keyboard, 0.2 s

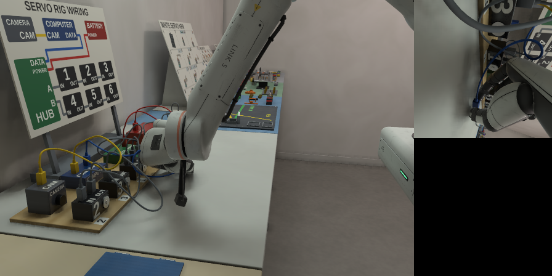R -64 321 862, 36 50 79, -91 0 41, 2, tips 29 46 177, 30 86 178, 8 53 98, -14 52 85, -30 52 79. Base. Camera 344, 0 28 96, 100 -1 0

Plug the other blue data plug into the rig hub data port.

> a2 r1 s2 e2
